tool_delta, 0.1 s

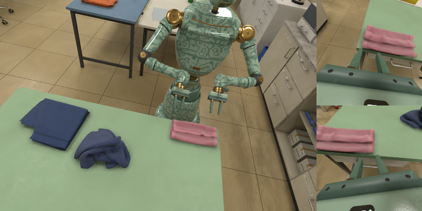R 253 896 813, -10 53 -84, -97 -23 -3, 37. L 482 872 781, -13 58 -80, -99 2 16, 40. Base. Camera 1756, 10 74 67, 99 -14 0

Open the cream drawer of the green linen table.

R489501506503503486500 L500500500 B500500500
